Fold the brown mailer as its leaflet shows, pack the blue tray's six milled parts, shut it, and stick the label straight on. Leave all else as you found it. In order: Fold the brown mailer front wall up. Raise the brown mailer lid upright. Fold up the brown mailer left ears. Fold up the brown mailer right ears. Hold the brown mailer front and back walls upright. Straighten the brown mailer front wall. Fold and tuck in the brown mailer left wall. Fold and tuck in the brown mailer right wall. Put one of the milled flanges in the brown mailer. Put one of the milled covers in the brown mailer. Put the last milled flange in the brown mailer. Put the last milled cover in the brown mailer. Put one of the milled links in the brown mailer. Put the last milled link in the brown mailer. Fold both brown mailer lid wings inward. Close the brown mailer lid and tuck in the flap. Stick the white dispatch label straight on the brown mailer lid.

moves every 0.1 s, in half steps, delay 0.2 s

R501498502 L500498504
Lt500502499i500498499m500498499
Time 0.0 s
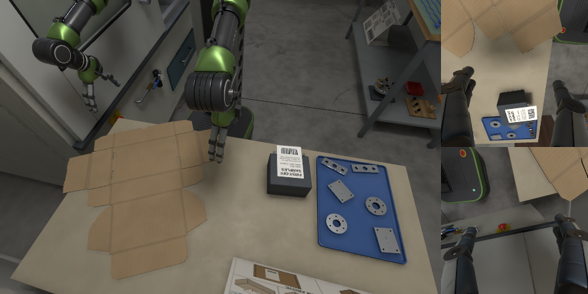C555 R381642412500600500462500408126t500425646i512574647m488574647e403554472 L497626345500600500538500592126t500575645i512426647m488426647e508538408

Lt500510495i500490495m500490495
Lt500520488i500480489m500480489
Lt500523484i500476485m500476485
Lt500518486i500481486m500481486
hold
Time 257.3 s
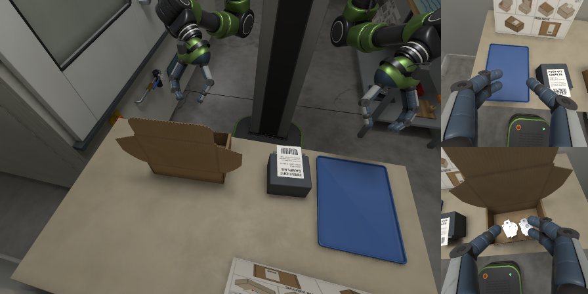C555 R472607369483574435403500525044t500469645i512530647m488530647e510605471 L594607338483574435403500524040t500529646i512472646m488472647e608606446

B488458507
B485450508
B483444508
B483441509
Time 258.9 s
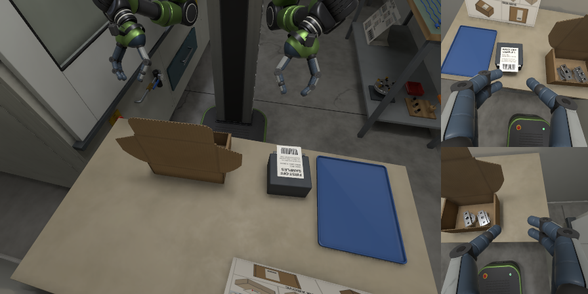C555 R424607393488574434402500518044t500469645i512530647m488530647e455606498 L547607371488574434402500518040t500529646i512472646m488472647e555606479

hold
L499498503
hold
hold
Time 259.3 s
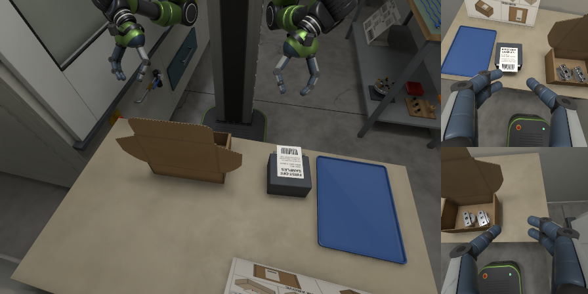C555 R423607394488574434402500518044t500469645i512530647m488530647e455606498 L546607371488574434402500518040t500529646i512472646m488472647e555606479

hold
hold
R499500496500498500500t500499500i500501500m500501500 L495498497498502501500t500501500i500499500m500499500
R499504465496482499500t500494500i500506500m500506500 L469502470496516501500t500508500i500492500m500492500
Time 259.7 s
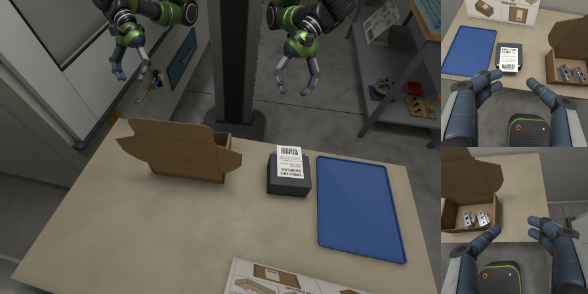C555 R423607394488574434402500518044t500469645i512530647m488530647e455606498 L546607371488574434402500518040t500529646i512472646m488472647e555606479

R499510427492466501500 L440504437490532503500
R497512400489454499500 L418506415489542504500
R498510389489452499500 L408506410487544506500
R498504389487454498500 L406504411489544506500
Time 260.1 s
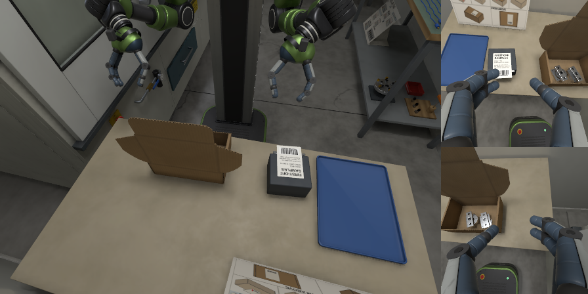C555 R423608386496572431400500505053t500464645i512534647m488535647e451606492 L540607365479572433404500530052t500536646i512466646m488466647e556606474

R500498391486456496500 L407502413489542506500
R503498394486460496500 L407502414489538506500
R505500393488464495500 L411506413490534508500
R508508394491472497500 L415514408492530507500
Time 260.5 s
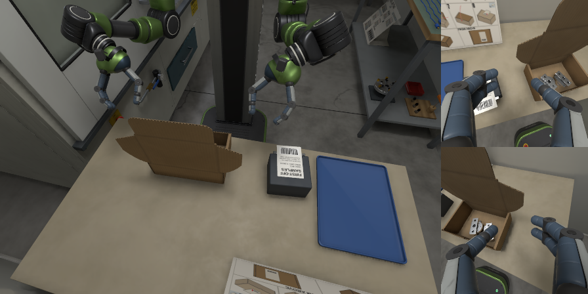C555 R423609363520566428404501474055t500463645i512535647m488536646e436603468 L520608346458566438417500556055t500537646i512465646m488465646e557605451

R512514400493478498500 L426520408496526506500
R510512434 L452516436497516503500
R507504468498494501500 L478506469
hold
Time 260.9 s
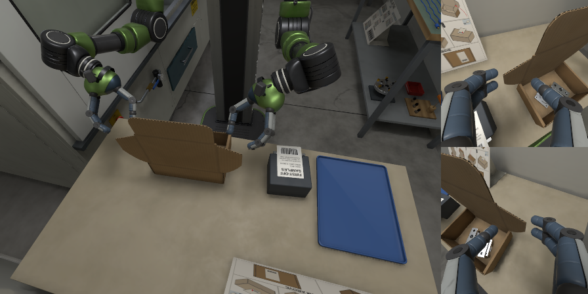C555 R425612344533562429409501459055t500463645i512535647m488536646e430597452 L505612330446562444427499569055t500537646i512465646m488465646e555599433

hold
hold
R506512494500496500500 L492512494500504500500
R513526483500492500500 L481526487500508500500
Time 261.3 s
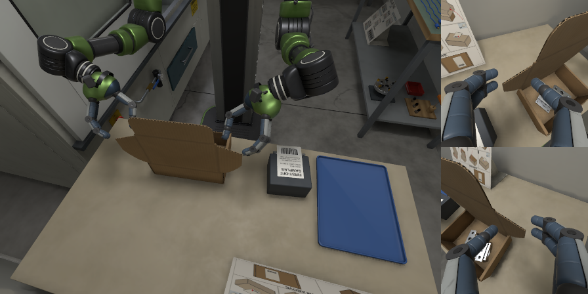C555 R425611344533562429409501459055t500463645i512535647m488536646e429597451 L505611330445562443428500569055t500537646i512465646m488465646e554599433

R520534477500490500500 L474534483500512500500
R522532478498490501500 L474532485500510500500
R515520487498492501500 L485522492500508500500
R507508496 L493508498
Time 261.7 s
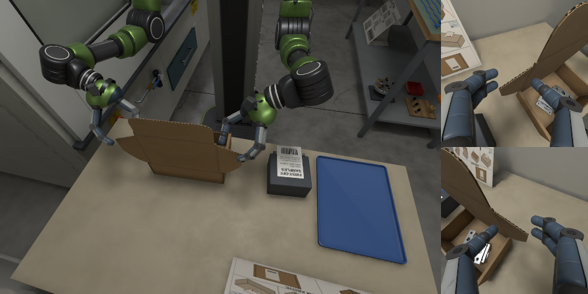C555 R428616341536562430411501454055t500463645i512535647m488536646e429595449 L501616327443562446431499573055t500537646i512465646m488465646e554598430

hold
hold
hold
Rt500504500i500496500m500496500 Lt500496500i500504500m500504500
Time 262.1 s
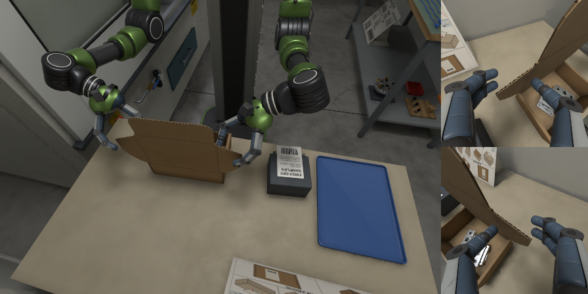C555 R429618339538561431412500452055t500463645i512535647m488536646e429594447 L500618326441562448433499574055t500537646i512465646m488465646e553597428

Rt500505500i500495500m500495500 Lt500495500i500505500m500505500
Rt500505500i500495500m500495500 Lt500495500m500505500
Rt500505500i500495500m500495500 Lt500495500i500505500m500505500
Rt500505500i500495500m500495500 Lt500494500i500505500m500505500
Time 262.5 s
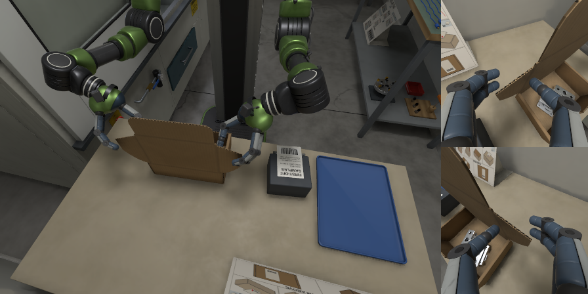C555 R429618339538562431412500452048t500467645i512532647m488532647e429594447 L500618326441562448433499574048t500533646i512468646m488468647e553597428

Rt500505500i500495500m500495500 Lt500494500i500505500m500505500
Rt500505500i500495500m500495500 Lt500494500i500505500m500505500
Rt500505500i500495500m500495500 Lt500494500i500504500m500505500
Rt500505500i500495500m500495500 Lt500494500i500504500m500505500
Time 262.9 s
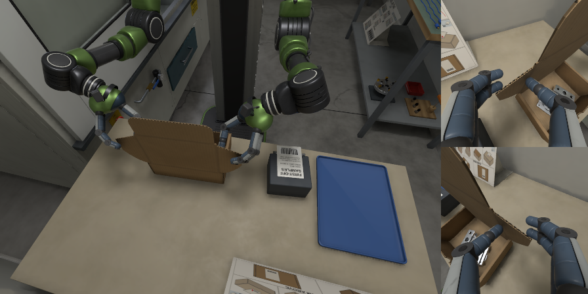C555 R429618339538562431412500452037t500473645i512526647m488527647e429594447 L500618326441562448433499574036t500526646i512474646m488474647e553597428

Rt500505500i500495500m500495500 Lt500494500i500504500m500505500
Rt500505500i500495500m500495500 Lt500494499i500504500m500505500
Rt500505500i500495500m500495500 Lt500499499i500504500m500505500
Rt500505500i500495500m500495500 Li500504500m500499500
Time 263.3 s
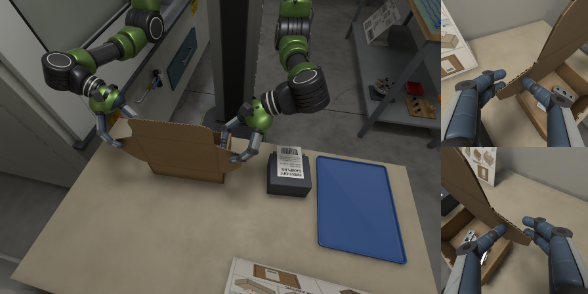C555 R429618339538562431412500452023t500480645i512520647m488520647e429594447 L500618326441562448433499574023t500519646i512479646m488480647e553597428

Rt500505500i500494500m500495500 Lt500501500i500504500m500499500
Rt500499500i500494500m500500499 Li500504500
Rt500499500i500494500m500501500 Li500504500
Ri500494500 Li500504500
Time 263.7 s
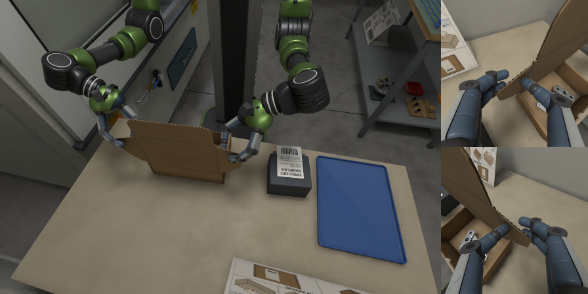C555 R429618339538562431412500452016t500483646i512514647m488517647e429594447 L500618326441562448433499574021t500519645i512483646m488480647e553597428

Ri500494500 Li500504500
Ri500494500 Li500504500
Rt500510496i500493496m500492497 Li500504500
Rt500517493i500490494m500486495 Li500505500
